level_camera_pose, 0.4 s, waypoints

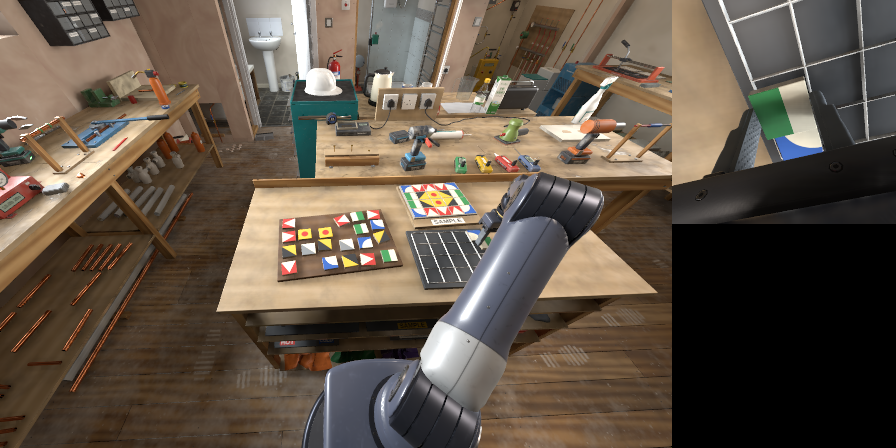R 520 620 508, 0 100 1, -100 0 -6, 47. Base. Camera 674, 0 72 69, 100 0 0
R630655377500600501400500494047 B500500500

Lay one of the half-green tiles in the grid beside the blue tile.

R630655377500600501400500495041
